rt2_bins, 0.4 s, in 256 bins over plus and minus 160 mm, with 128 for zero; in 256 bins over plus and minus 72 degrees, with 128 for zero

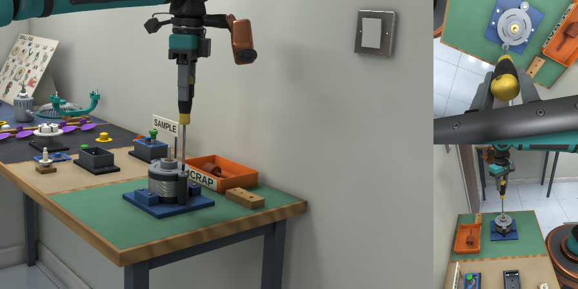R 648 -157 255, 0 0 -100, 94 34 0, 33. Camera -278 -803 442, 83 51 -25, 53 -85 4

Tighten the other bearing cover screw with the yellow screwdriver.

0 129 129 128 128 128 213 201
